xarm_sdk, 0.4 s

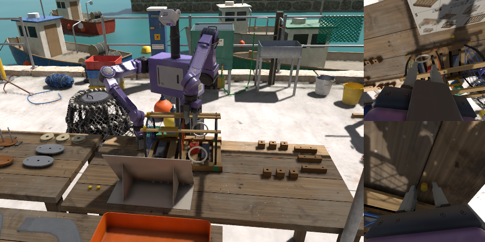R 395 -77 30, 0 0 -100, -58 -81 0, 40. L 489 350 347, 0 0 -100, 0 -100 0, 34. Base. Camera 1629 979 1033, -76 -46 -46, -50 86 -2
right.set_servo_cartesian([395.0, -77.2, 29.6, 179.7, 0.1, -35.7])
right.set_gripper_position(362)
left.set_servo_cartesian([489.4, 350.1, 347.2, -179.8, -0.2, 0.3])
left.set_gripper_position(307)
base.move(0.0, 0.0, 0.0)

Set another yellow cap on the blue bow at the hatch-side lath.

right.set_servo_cartesian([395.1, -77.1, 18.5, 179.9, 0.0, -35.7])
left.set_servo_cartesian([489.2, 350.0, 346.6, -179.8, -0.1, 0.3])
